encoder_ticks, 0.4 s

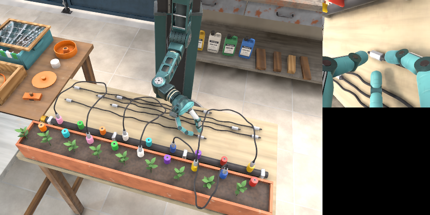R joints 22 -9 90 94 -65 81, 459 65 36, 55 52 -65, -48 -44 -76, 30, tips 0 -23 153, 20 12 152, -20 11 152. Torso joints 715. Base. Camera 1106 -78 982, -63 0 -78, 0 100 0
2295,1946,3073,3113,1307,2966,30,0,-23,153,20,12,152,-20,11,152,715,0,0,2048

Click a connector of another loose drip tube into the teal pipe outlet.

2243,1969,3008,3148,1360,2912,30,0,-23,153,20,11,152,-20,11,152,715,0,0,2048
